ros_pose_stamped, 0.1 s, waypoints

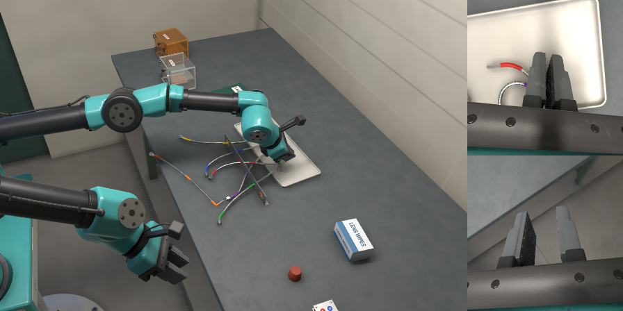R 499 -411 200, 63 -31 -71, -35 -93 10, 26. L 931 -30 58, 62 2 -78, -14 -98 -13, 5. Camera 429 -876 953, 26 68 -69, 95 -32 4
right_pose: {position: {x: 0.4992, y: -0.4114, z: 0.1998}, orientation: {x: 0.914, y: -0.145, z: 0.361, w: 0.115}}
right_gripper: {position: 0.0261}
left_pose: {position: {x: 0.9305, y: -0.0299, z: 0.0578}, orientation: {x: -0.940, y: 0.089, z: -0.326, w: 0.039}}
left_gripper: {position: 0.0047}

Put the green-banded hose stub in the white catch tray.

right_pose: {position: {x: 0.4995, y: -0.4115, z: 0.1998}, orientation: {x: 0.914, y: -0.148, z: 0.358, w: 0.116}}
left_pose: {position: {x: 0.9626, y: 0.0012, z: 0.0566}, orientation: {x: -0.915, y: -0.026, z: -0.403, w: 0.021}}
left_gripper: {position: 0.0000}
